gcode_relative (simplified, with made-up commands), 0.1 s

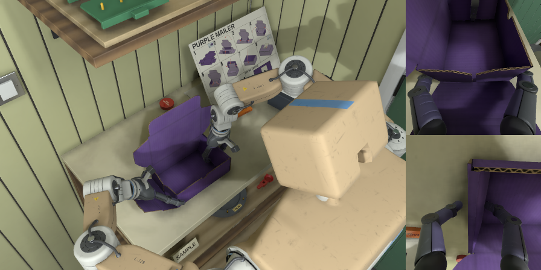R 479 -140 23, 14 1 -99, 2 100 1, 41, tips 0 -29 146, 0 29 147. L 485 72 29, -1 -78 -63, -100 1 0, 126, tips 0 83 140, 0 -80 141. Base. Camera -123 451 1053, 50 -45 -74, -67 -75 0

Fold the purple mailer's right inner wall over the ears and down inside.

T1 G91 G1 X0.6 Y-0.1 Z1.6 A0.0 B0.0 C0.0 S37.9
